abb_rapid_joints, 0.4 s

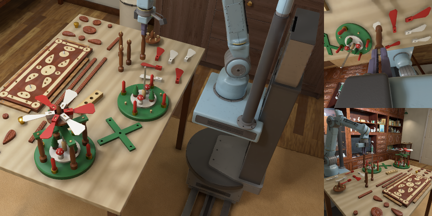R joints -16 11 7 96 -26 86 -2, 465 162 242, 0 0 -100, 0 -100 0, 6. Torso joints 373. Base. Camera -42 1494 1163, 20 -69 -69, -93 -35 8
MoveAbsJ [-16.0,11.1,6.9,96.5,-26.3,86.0,-1.6], vmax, fine, tool0;
g_MoveTo 6.1;
Set_torso [372.6];
Set_base [0.0,0.0,0.0];

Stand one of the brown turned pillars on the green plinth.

MoveAbsJ [-25.4,7.6,12.1,97.4,-27.8,89.4,11.6], vmax, fine, tool0;
g_MoveTo 0.0;
Set_base [0.0,0.1,0.0];
